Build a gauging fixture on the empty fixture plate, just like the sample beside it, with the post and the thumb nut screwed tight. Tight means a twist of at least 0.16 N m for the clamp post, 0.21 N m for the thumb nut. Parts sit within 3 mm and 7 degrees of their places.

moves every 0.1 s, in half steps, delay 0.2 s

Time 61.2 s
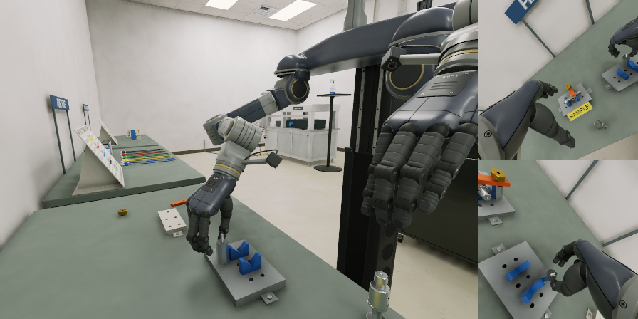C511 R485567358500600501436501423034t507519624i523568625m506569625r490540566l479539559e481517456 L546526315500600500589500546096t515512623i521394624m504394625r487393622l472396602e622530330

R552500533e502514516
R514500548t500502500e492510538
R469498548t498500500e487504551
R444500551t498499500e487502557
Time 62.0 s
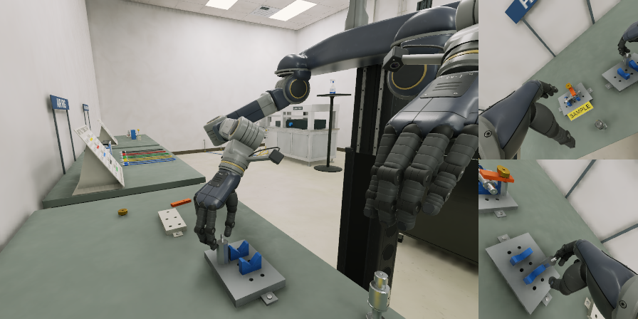C511 R485567367500600500436500423032t515525624i524572626m507570625r490540566l479539559e480518464 L546526314500600500589500546096t515512623i521394624m504394625r487393622l472396602e623530330

R530498460m501501500e509498459
R540500468i500501501e511500461
R543500472t507503500e512500462
R552498499t511508500m500501500e510508485
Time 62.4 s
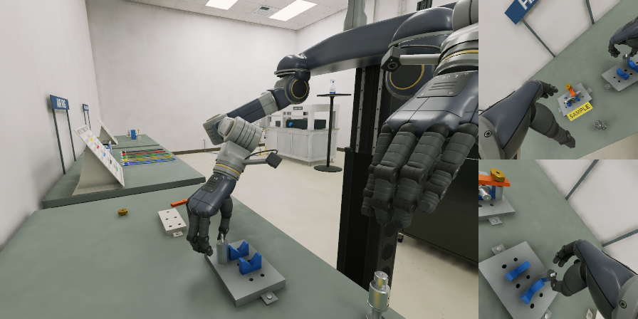C511 R485567358500600501436501423034t507520624i524568625m507569625r490540566l479539559e480516456 L546526315500600500589500546096t515512623i521394624m504394625r487393622l472396602e622531330

R552500533t506508499e503514514
R514500548t501502500e492510538
R469498548t499500500e487504551
R445500549e487500557
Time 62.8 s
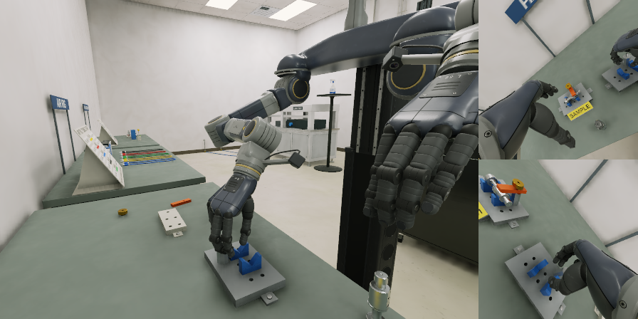C511 R496567360500600500436500423029t517525624i523569626m507569625r490540566l479539559e482518453 L546526314500600500589500546096t515512623i521394624m504394625r487393622l472396602e623530330

R438502549t499499500m497491498e488498553
R446504512t499499500i498494498m498489497e493490508
R463500462i498491498m499497499
R499498448i500498499m500500501
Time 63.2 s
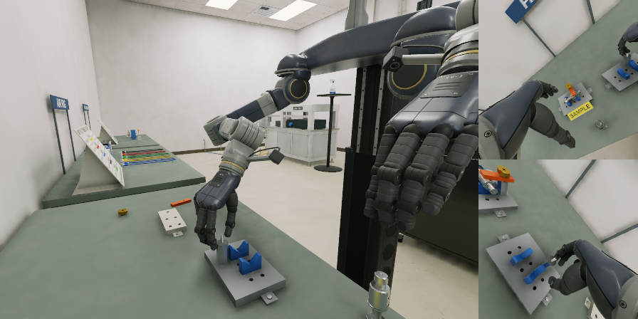C511 R485567367500600500436500423031t516525624i524573626m507570625r490540566l479539559e480518464 L546526314500600500589500546096t515512623i521394624m504394625r487393622l472396602e623530330

R530498460
R540498468i500501500
R541498471t507502501m500501500
R542498490t514504501e506500483
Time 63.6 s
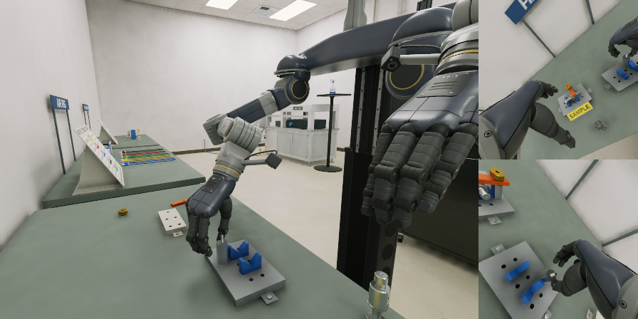C511 R485567358500600501436501424031t505522623i524568625m506569626r490540566l479539559e480516456 L546526314500600500589500546096t515512623i521394624m504394625r487393622l472396602e622530330

R541496511t518506502e499502508
R519498522t521507501e496506522
R485500528t507502500e492504531
R481500521t500499500e494500521
